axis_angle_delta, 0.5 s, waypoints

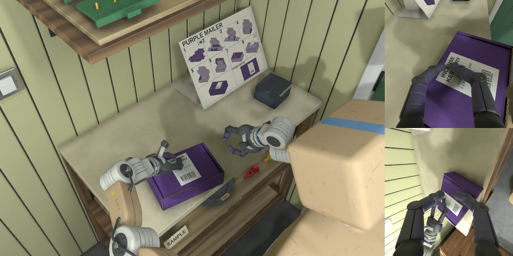R 461 -97 173, 66 13 -74, -74 -9 -67, 17, tips 0 -17 146, 0 17 146. L 565 42 85, 27 -75 -60, -94 -34 -1, 8, tips 0 10 146, 0 -14 148. Base. Camera -74 419 1053, 55 -39 -74, -57 -82 0

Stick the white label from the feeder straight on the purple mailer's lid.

right position: 0.0 0.1 -0.1; rotation: -0.49 -0.21 -0.84 0.2; gripper: 1.7; thumb: 0.0 0.0 0.0; index: 0.0 0.1 0.0
left position: -0.3 0.3 -0.8; rotation: 0.56 0.74 0.37 1.2; gripper: 0.0; thumb: 0.0 -3.1 -2.0; index: 0.0 4.6 -3.3
base: 0.0 0.0 0.0
